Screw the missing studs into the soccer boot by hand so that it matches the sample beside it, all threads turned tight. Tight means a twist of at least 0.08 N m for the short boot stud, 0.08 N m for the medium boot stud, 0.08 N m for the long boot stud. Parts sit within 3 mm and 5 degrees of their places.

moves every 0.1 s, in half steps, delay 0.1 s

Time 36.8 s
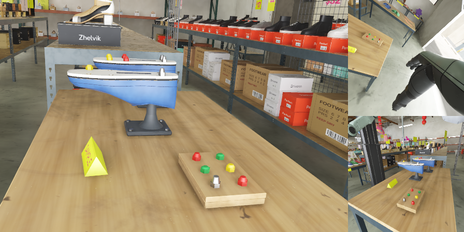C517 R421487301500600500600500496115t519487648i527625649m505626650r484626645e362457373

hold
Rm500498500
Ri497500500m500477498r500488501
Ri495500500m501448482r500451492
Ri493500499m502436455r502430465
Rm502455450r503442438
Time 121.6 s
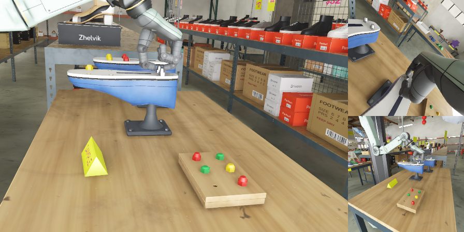C517 R493534464500600499587500550008t522537629i523576631m508552585r487548575e391504422

R500500502502430502500
R500498502500428502500m500500502r500500502
R502498500500438500500
R502500500500466502500m500500501
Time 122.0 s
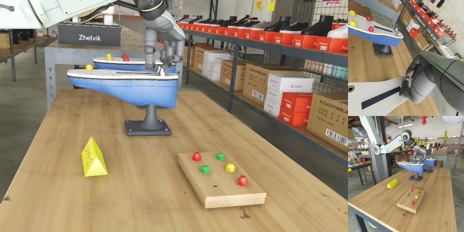C517 R493534465500600500549500587008t522537629i523576631m508552589r487548579e401500421

R500500500500490502500
hold
R498500500
hold
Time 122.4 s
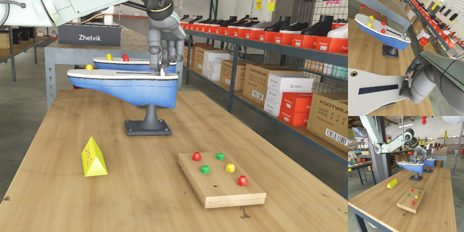C517 R493534465500600500535500594008t522537629i523576631m508552590r487548580e406499421

hold
R500506500t500502500i501497500
R500512500500502500500t500504500i501495500
Ri501495500
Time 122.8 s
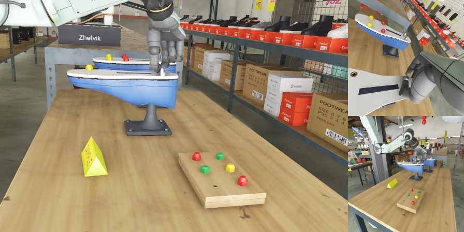C517 R493535465500600500535500594007t522537629i524575631m508552590r487548580e405499421

R498502500500502500500t500498500i500495500
R500502500500504500500t500499499i500499499
R500504500500508500500t501505497i501495497m500500498r500500498
R498502498500534500500t502511495i502491495m500499496r500500496
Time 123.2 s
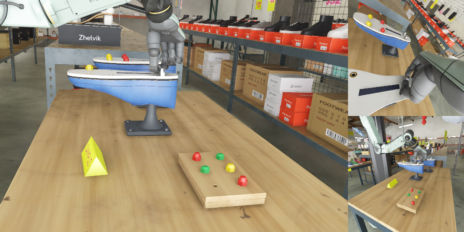C517 R493535465500600500537500593005t522538629i524571631m508552590r487548580e405499421

R498500496500562500500t502514494i502487494
R496500498500572500500m500500496r500500496
R496502498500572500500t501513494i502486493m500500496r500500497
R496502498500570500500m500500496r500500497
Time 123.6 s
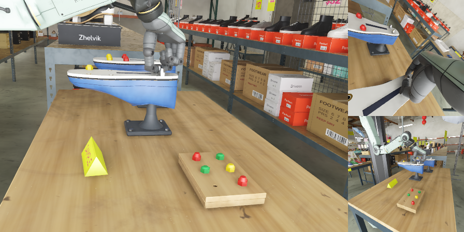C517 R493535465500600500569500572002t523540628i524571630m508552585r487548576e396502421

R496502498498566500500m500500496r500501497
R496502498498564500500m500500496r500501497
R496502498498566498500
R496502498498566500500m500501497r500501497
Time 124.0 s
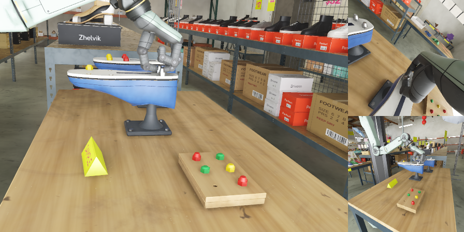C517 R493535464499600500596500529002t523540628i524571630m508552580r487549571e389504423

R496502500500566500500
R496502500500570500500
R496502500498574502500m500501498r500502499
R496502500498562502500
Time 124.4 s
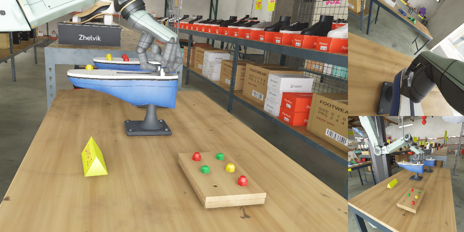C517 R492535464500600501597500478002t523540628i524571631m508553577r487550569e389503427

R498502500498534500500
R498502498498512500500
R498502498500506502500
hold
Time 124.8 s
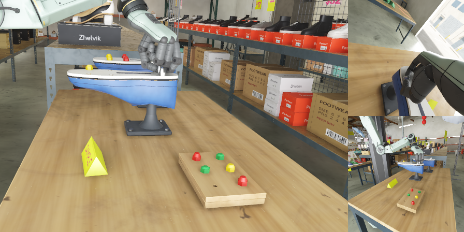C517 R492535464501600500587499450003t521540628i524571631m508554575r487552568e393502432

hold
R498496498t502511495i502488494
R498490498500494500500t501504498i501495498
R498490498500468500500t500499500i500500499
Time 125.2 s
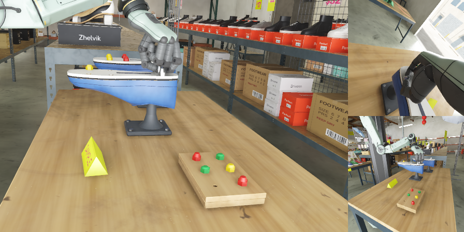C517 R492535464500600500586500449003t521540628i524571631m508554575r487552568e394502432

R500492498500440500500i500501500
R500496500500430500500t500498500
R502498500502432500500t500498500i500502500
R504500500502434500500t500497500i500503500
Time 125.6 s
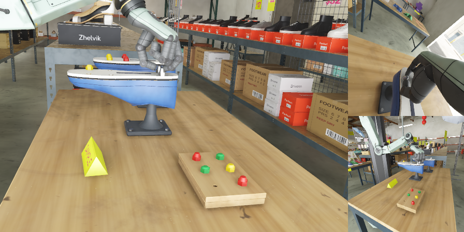C517 R492534464499600499599501484004t521539628i524572631m508554575r487552568e390503427

R504500502502436498500t500498500
R502500502502436498500i499502500m500499506r500498505
R500498500502438500500t501500501m500499507r500499506
R502498500502438500500m500501508r500499506
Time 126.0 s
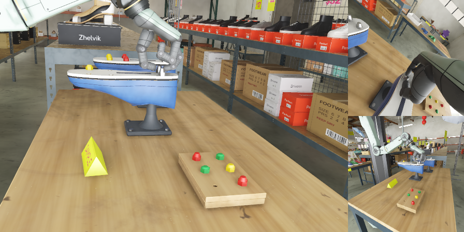C517 R493534465500600500594500534008t521537628i524575631m508553577r487551569e389504422

R502500500502440500500m500500507r500499506
R502500500500460500500m500500506r500498505
R500500500500484500500m500500503r500499504
Rm500500502r500499502
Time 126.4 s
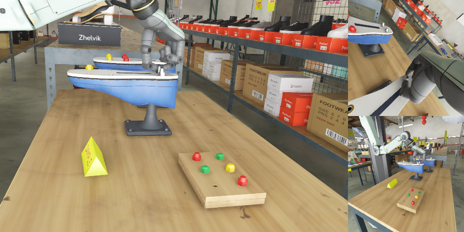C517 R493534465500600500573500568008t522537629i523576631m508553587r487549578e394503421

Rm500500502
hold
hold
R502506500t500503500i500496500
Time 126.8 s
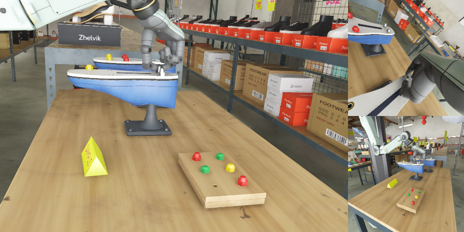C517 R493534465500600500572500569008t522537629i523576631m508553589r487548580e395503421

R502512502500502502500t501504500i501495500
R500510502500504502500t500504500i501494500
R498504500500504500500t500498500i501495500
Rt500501499i500498499
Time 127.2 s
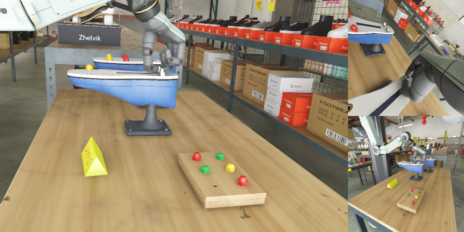C517 R493535465499600500573500568004t522539629i524571631m508553590r487548580e395503421

R498504500500506500500t501507496i501493496m500500497r500501498
R498504498500528500500t502514493i502488493m500499496r500500496
R496502498498552500500t503515493i503487493
R496502498498562500500t503516493i503485492m500500496r500500497
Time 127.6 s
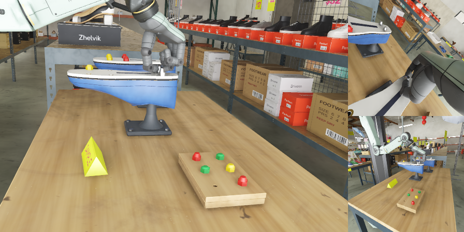C517 R493536465500600501580500561003t521539628i524570630m508553587r487549577e393503421

R496504498500562500500m500500496r500500497
R496504498500562500500m500500496r500500497
R496504496498564500500m500500496r500500497
R496504498498566500500t507516492m500500496r500501497
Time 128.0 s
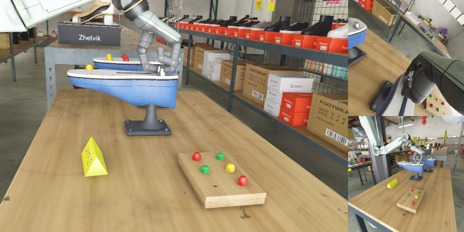C517 R493535465500600501598500519003t518539628i525570631m508552582r487548573e388504423

R496504498498566502500
R496504500498568502500t509516492m500501497r500501497
R496504504498568500500
R498502506498544500500
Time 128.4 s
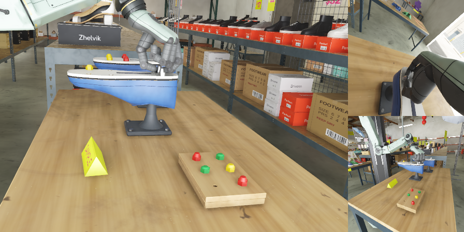C517 R492535464499600500595501469002t517540628i525569630m508553578r487550570e391503428

R498502506498518500500m500501499r500502499
R498504504500508500500
R498504504500506500500
hold
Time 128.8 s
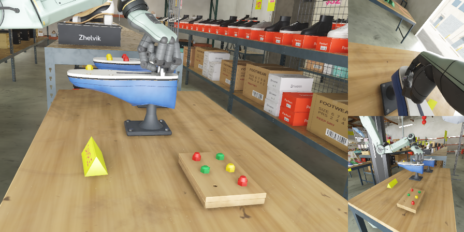C517 R492535464500600500586500450002t517540628i525569630m508554576r487551568e393502431

hold
R500496506500500502500t508512495i502489494
R500490506500494502500t503504498i501496498
R500490506500468500500t500499500i500500499
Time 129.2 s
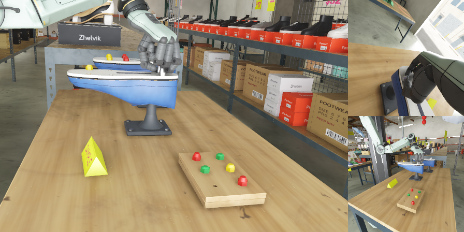C517 R492535464500600500586500449002t517540628i525569631m508554576r487552568e394502432

R502494504500440498500i500500499
R502498502500430500500t498498500i500500499
R500498500500432500500t499498500i500501500
R500500500502432500500t500496500i500503500
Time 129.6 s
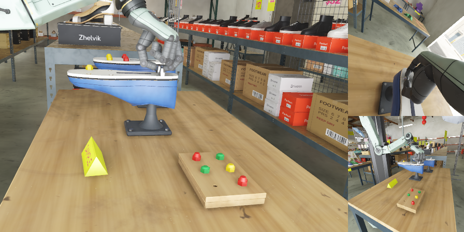C517 R493534465499600500599501484004t517539628i525571630m508554576r487552568e390503427

R502500500502432500500t500498500i500503500
R502500500502434498500t501499500i500504500m500499502r500499502
R502500500502434498500t503500501i499503500m500499506r500498506
R500500500502446500500t504500501m500498509r500499506
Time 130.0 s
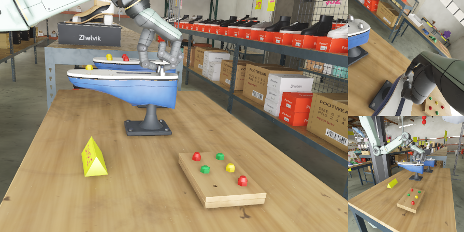C517 R493534465500600500593500535008t517537628i525574631m508554576r487551568e390504423

R500500500502472502500i499500500m500499509r500499507
R502500500500490500500m500500507r500499506
R500500500t501500500
hold
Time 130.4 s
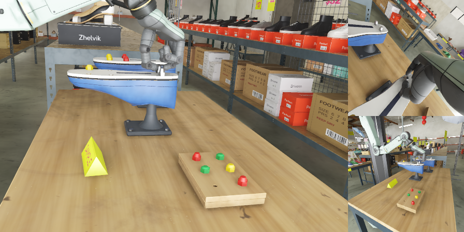C517 R493534465500600500581500559008t521537629i524576631m508552587r487549577e393503421

Rr500499501
Rm500500501
R500504500t500503500i500497500
R498510500500502502500t501505500i501495500
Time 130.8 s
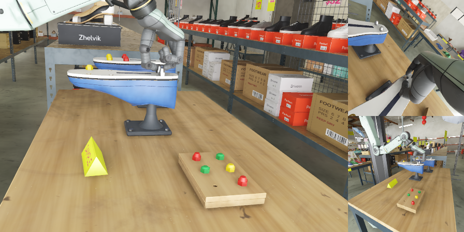C517 R493534465500600500581500559008t522537629i524576631m508552589r487548580e393503421

R498512498i501495500
R500506498500504500500t500498500i500495500
R500504500t500499499i500498499
R500504500500502500500t501507496i501493496m500500497r500501497
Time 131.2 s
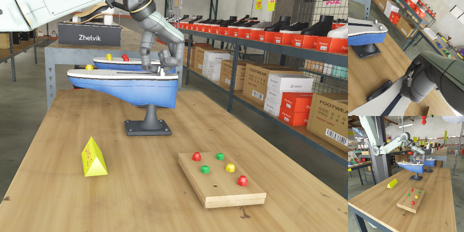C517 R493535465500600500582500557004t522539629i524571631m508552589r487548580e392503421

R498504498500514500500t502514493i503488493m500499496r500500496
R496502498500540500500t502516493i503486492
R496502498500558500500t502516493i502484492m500500496r500500497
R496504498498564500500m500500496r500500497
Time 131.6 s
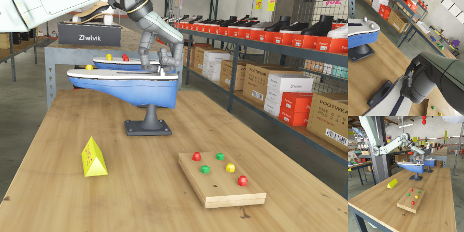C517 R493536465500600501592500539002t520540628i525571630m508552586r487548576e390504422

R496504496498568500500t505517492m500500496r500500497
R496504496498570500500m500500496r500501497
R496504498498570502500t508517492m500500496r500501497
R496504500500572502500
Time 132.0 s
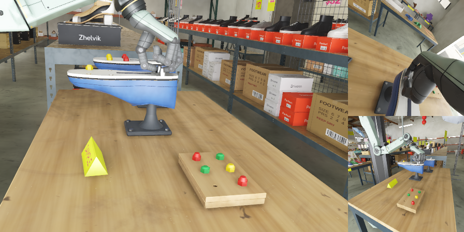C517 R493535464500600500599500490002t518540628i524570630m508552580r487549572e388504425

R496504502498570500500m500501497r500501497
R498504504498546500500
R500504506498520500500
R500504504498508500500t509516492m500501499r499502499
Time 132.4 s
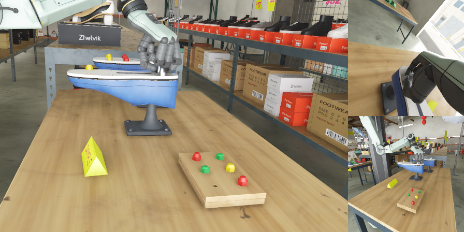C517 R492535464500600501587500451001t517541628i525569630m508553577r487550568e393502431

R500504504500506500500
hold
hold
R500496504500500502500t508512495i502489494
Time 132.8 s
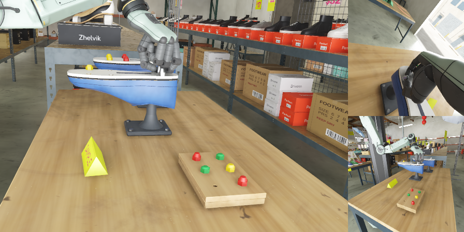C517 R492535464500600500586500449002t517541628i525569630m508554576r486552568e394502432

R500492504500494502500t503504498i501496498
R500492506500468500500t500499500i500500499
R502492506500440498500t499499500i500501500
R502496502500430500500t499498500
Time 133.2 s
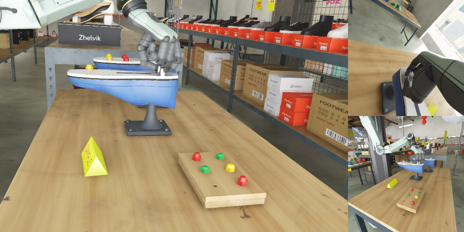C517 R492535464499600500594501465002t518541628i525571631m508554576r486552568e392502430

R502498500500430500500t499498500i500501500
R502500500502432498500t500496500i500502499
R502500500502434498500t500497500i500503499
R500500500502434500500t501499500i499503500m500499502r500499502
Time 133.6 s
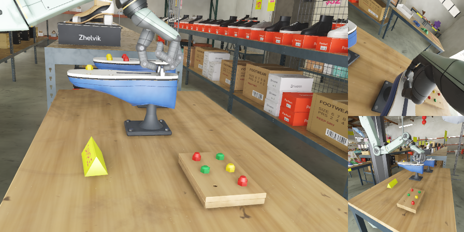C517 R493534465499600500599501517007t517538628i525573630m508554576r486552568e389504424

R502500500502434500500t503500501m500499507r500498506
R502500500502446500500t504500501m500498509r500499506
R502500500502472500500t504500501m500499508r501499507
R502498500500490500500m500500506r501499506
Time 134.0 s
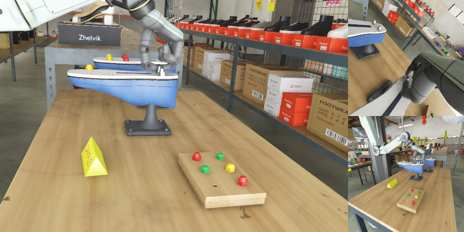C517 R493534465500600500582500557007t520537628i524575630m508552584r486550574e392503422

R498500500m500501504r501498505
hold
hold
hold
R500506500500502500500t500503500i500497500m499500501
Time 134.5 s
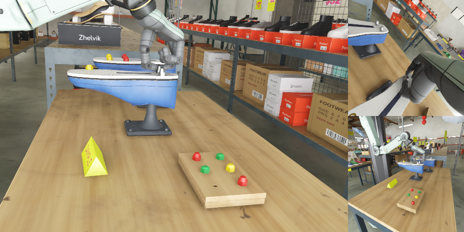C517 R493534465500600500581500559008t522537629i524575630m508553589r487548579e393503421

R500512500t500504500i500495500
R500508500500504500500t500504500m500500501
Rt501498500i501495500
R500504500500502500500t501501499i501498499
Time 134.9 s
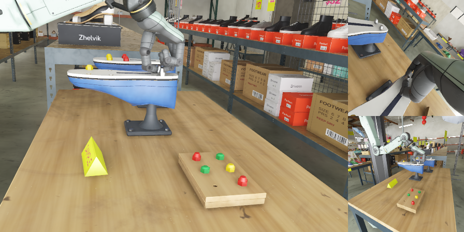C517 R493535465500600500582500557003t522539629i524572631m508552589r487548579e392503421

R500504500500508500500t501508496i501492496m500500497r500501497
R498504498500530500500t502516492i502487492m500499496r500500496
R496502498500552500500t502517492i503486492
R496502496498564500500t503518492i503485492m500500496r500500497
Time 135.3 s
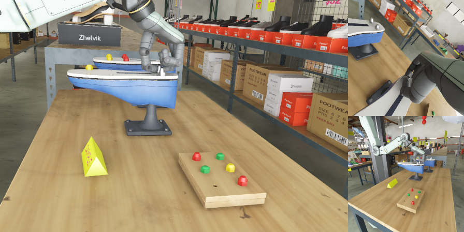C517 R493536465500600501588500548003t521539628i524570630m508552587r487549577e390504422

R496502496498566502500i503484491m500500496r500500497
R496504498500566502500t506517492m500500496r500500497
R496504498500570500500m500500496r500500497
R496504498498572500500t508517491m500500496r500501497
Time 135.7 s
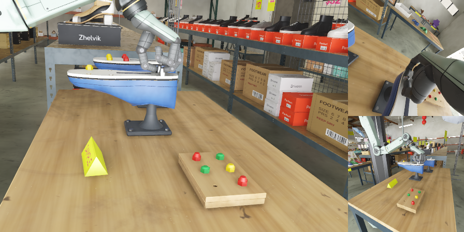C517 R493535464500600501600500502002t517540628i528571631m508552582r487549573e388504424

R496504500498572502500
R498502502498558500500t510517492m500501497r499501497
R500502504498530500500
R500502502498512502500
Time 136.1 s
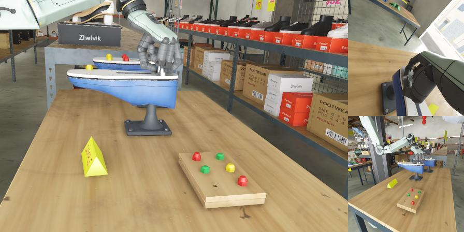C517 R492536464500600501589500454000t516541628i528569630m508552578r487550570e393502430

R500502502500506502500t511516492m500501499r500502499
R500502502500504500500
hold
hold
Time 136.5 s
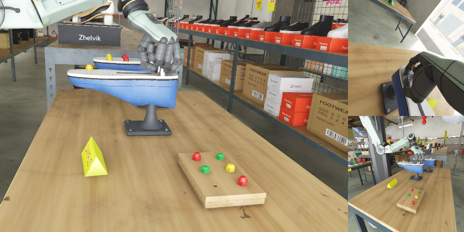C517 R492536464500600501586500449001t517541628i529569630m508554576r486551568e394502432

R500496502t506508496i499491495
R500490502500494500500t499500500i500499500
R502490502500468500500t498499500i500500499
R502492502500440500500i500501499
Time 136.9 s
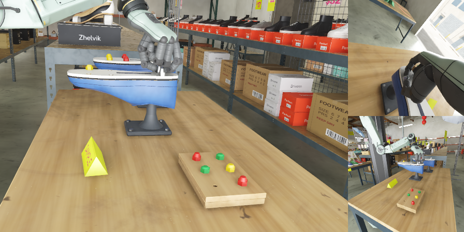C517 R492535464500600500587500451002t519541628i528570631m508554576r486552568e393502431

R500498498500432500500t499499500i500502500
R500500498500432500500t500498500
R502502500502432500500t500497500i501503500
R502500502502434498500
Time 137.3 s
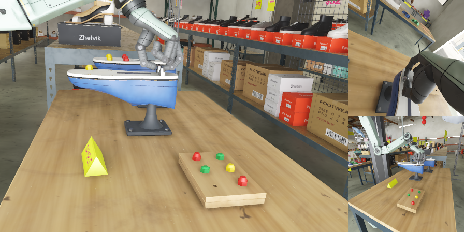C517 R492534464499600499600501497004t517540628i528572631m508554576r486552568e389504425

R502500500502434498500t501498500i499503500m500499503r500499503
R502500500502434500500t503499500i497502500m500500507r500499506
R502500500502446500500t504500501i496501500m500500507r500499506
R502500500500470500500m500500507r500499506
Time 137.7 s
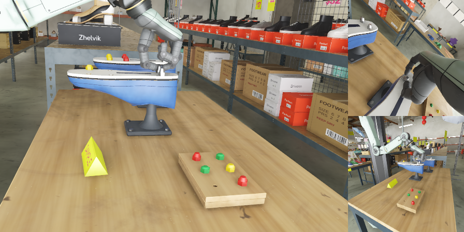C517 R493534465500600500588500547008t518537628i528575630m508553580r486551571e391504422

Rt503500500i498500500m500499506r500498505
R498500500m500499505r500498505
Rt501500500i499500500
hold
